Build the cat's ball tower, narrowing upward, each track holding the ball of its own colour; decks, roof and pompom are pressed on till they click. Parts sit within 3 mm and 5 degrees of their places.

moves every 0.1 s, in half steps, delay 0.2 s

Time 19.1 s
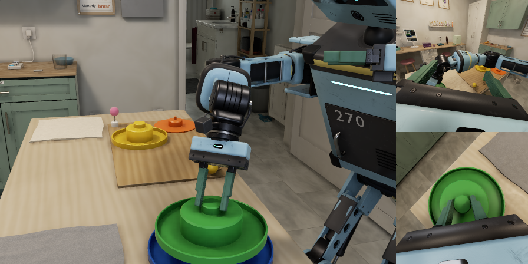C520 R507598423484585451405500531039e516555527 L563531458407507536536518591110e642588399

hold
hold
R501496504
R502480512
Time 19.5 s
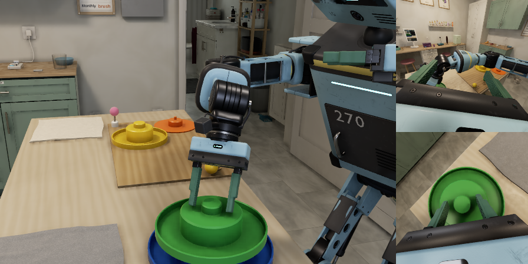C520 R506598423484586451405500530064e516555527 L563532458407507536536518591110e642588399

R502464527
R500462558500502500500
R497470589502502499500
R496482604501502497500
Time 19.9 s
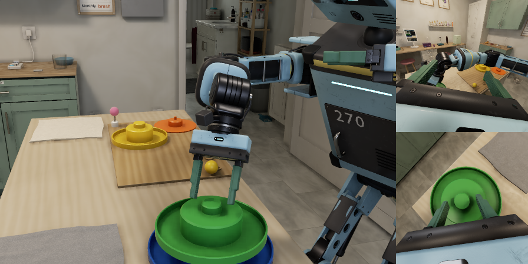C520 R507593426484586451405500530064e514553530 L563532458407507536536518591110e642588399

R496494608501504497500e464492599
R496504608504504499500e472496600
R498508608504504499500e479502598
R496510608504504499500e486504599
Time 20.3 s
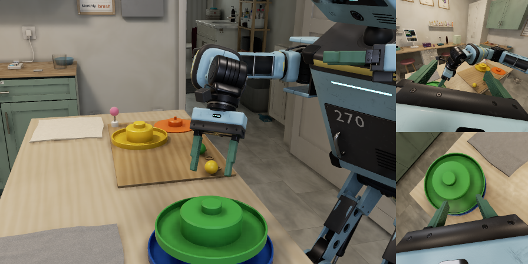C520 R506589447484586452405500532064e505550550 L563532458407507536536518591110e642588399

R496510608504504499500e493502601
R496512608
R496514608503504497500
R495512607
